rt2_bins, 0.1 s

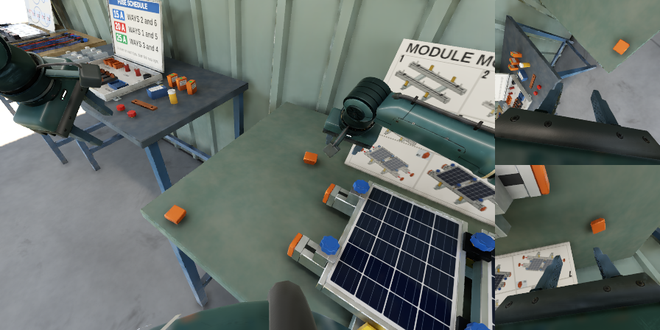R 624 -166 135, 50 -11 -86, 36 93 9, 60. L 440 351 265, 51 0 -86, -86 3 -51, 54. Base. Head 8 43. Camera 111 12 509, 72 11 -68, 15 -99 0

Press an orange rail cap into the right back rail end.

0 139 139 118 123 130 135 117 128 128 128 128 128 128 130 128 128 128 128 128
